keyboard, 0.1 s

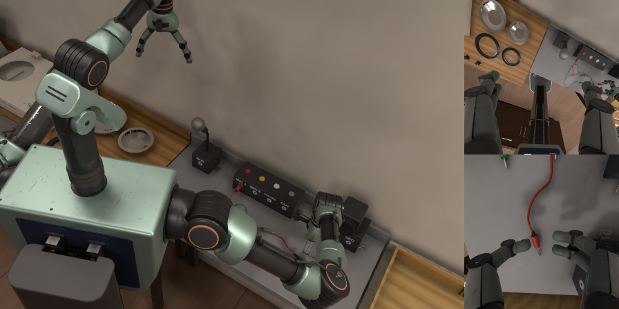R 337 1273 791, -5 100 3, 42 -1 91, 30, tips 0 -24 130, 12 23 131, -12 22 131. L -147 792 1126, 0 100 0, 98 0 -17, 126, tips 0 75 145, 12 -74 147, -12 -74 147. Base. Camera 1327, 5 73 68, 100 -7 0

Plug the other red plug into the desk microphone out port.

R> d3 f2 s3 k1 e2 l1
